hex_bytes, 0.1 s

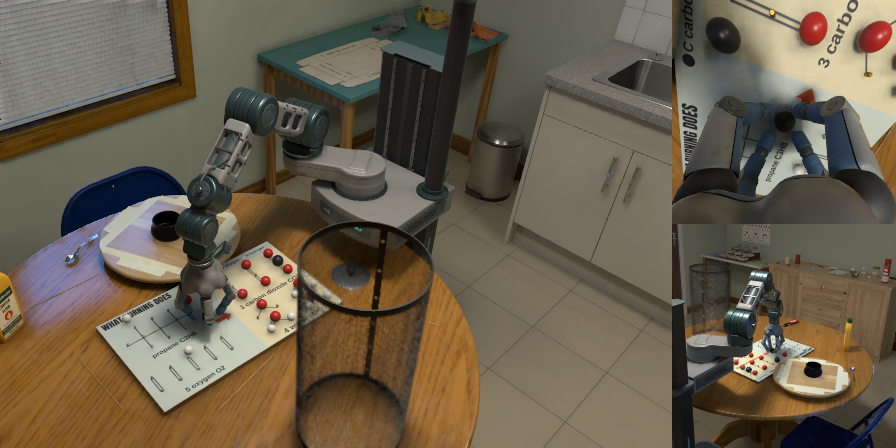R -263 1092 1065, 0 100 0, 30 0 -95, 40, tips 0 -29 157, 29 0 158, 0 30 157, -30 0 158. Base. Camera 1135, 3 60 80, 100 -5 0

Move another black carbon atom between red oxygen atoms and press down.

8007FF80F800800800CEF800800800800800800800800800800800800800800800
